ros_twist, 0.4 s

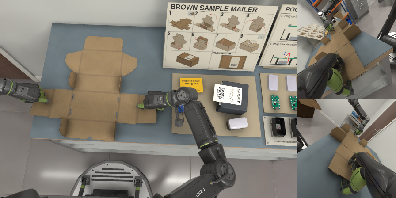R 443 -224 4, 1 18 -98, 5 98 18, 30, tips 16 15 107, 16 78 107, 6 43 74, -10 40 66, -21 39 60. L 464 267 -1, 0 -5 -100, 4 100 -5, 31, tips 16 -15 107, 16 -78 108, 6 -43 74, -10 -40 66, -22 -39 60. Base. Camera 164 -228 1014, 31 1 -95, 2 -100 0

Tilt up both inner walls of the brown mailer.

right_twist: {linear: {x: -0.001, y: 0.004, z: 0.045}, angular: {x: 0.38, y: -0.03, z: 0.00}}
right_gripper: {position: 0.030}
right_thumb: {thumb_x: 0.000, thumb_y: -0.001, thumb_z: -0.001}
right_index: {index_x: 0.000, index_y: 0.000, index_z: 0.000}
right_middle: {middle_x: 0.000, middle_y: 0.000, middle_z: 0.000}
right_ring: {ring_x: 0.000, ring_y: 0.000, ring_z: 0.000}
right_little: {little_x: 0.000, little_y: 0.000, little_z: 0.000}
left_twist: {linear: {x: 0.000, y: 0.000, z: 0.000}, angular: {x: 0.02, y: 0.00, z: 0.00}}
left_gripper: {position: 0.028}
left_thumb: {thumb_x: -0.002, thumb_y: -0.003, thumb_z: 0.000}
left_index: {index_x: 0.000, index_y: 0.000, index_z: 0.000}
left_middle: {middle_x: 0.000, middle_y: 0.000, middle_z: 0.000}
left_ring: {ring_x: 0.000, ring_y: 0.000, ring_z: 0.000}
left_little: {little_x: 0.000, little_y: 0.000, little_z: 0.000}
cmd_vel: {linear: {x: 0.000, y: 0.000}, angular: {z: 0.000}}
